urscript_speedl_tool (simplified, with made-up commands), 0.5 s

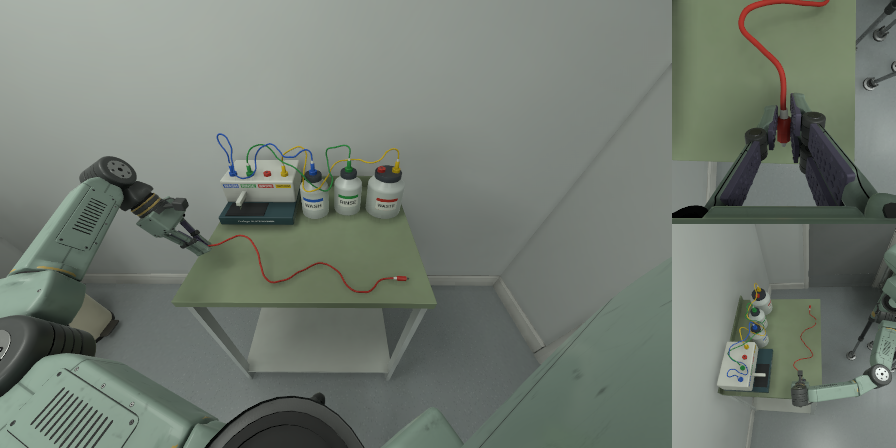R -375 460 432, 46 89 1, 2 0 -100, 12. Base. Head -30 41. Camera 557, 0 66 75, 100 0 0

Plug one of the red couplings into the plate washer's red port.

speedl(in_tool([0.096, -0.101, -0.061, 0.25, 0.97, -0.27]), a=5)
rq_move(254)
set_base([0.000, 0.000, 0.000])
set_head([0.00, 0.00])
